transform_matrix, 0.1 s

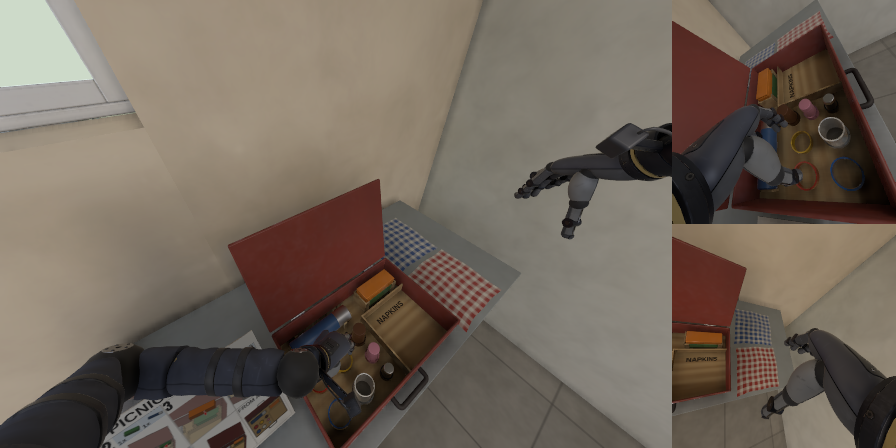R 449 -413 564, 0 0 -100, 100 0 0, 96, tips 15 -12 123, 21 106 124, 4 106 125, -13 107 122, -28 104 102. L 324 -18 175, -4 0 -100, -80 60 3, 73, tips 15 -3 124, 24 -91 125, 6 -91 125, -10 -40 66, -21 -39 59. Base. Head -3 42. Camera 134 -4 828, 75 -4 -67, -5 -100 0
right matrix: -0.001 1.000 0.001 0.449 1.000 0.001 0.000 -0.413 0.000 0.001 -1.000 0.564; gripper: 0.096; thumb: 0.015 -0.012 0.123; index: 0.021 0.106 0.124; middle: 0.004 0.106 0.125; ring: -0.013 0.107 0.122; little: -0.028 0.104 0.102
left matrix: -0.596 -0.802 -0.044 0.324 -0.802 0.597 -0.002 -0.018 0.028 0.034 -0.999 0.175; gripper: 0.073; thumb: 0.015 -0.003 0.124; index: 0.024 -0.091 0.125; middle: 0.006 -0.091 0.125; ring: -0.010 -0.040 0.066; little: -0.021 -0.039 0.059
base: 0.000 0.000 0.000
head: -0.048 0.729

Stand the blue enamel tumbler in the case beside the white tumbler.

right matrix: -0.001 1.000 0.001 0.449 1.000 0.001 0.000 -0.414 0.000 0.001 -1.000 0.564
left matrix: -0.601 -0.795 -0.079 0.339 -0.798 0.603 0.000 0.022 0.048 0.063 -0.997 0.207
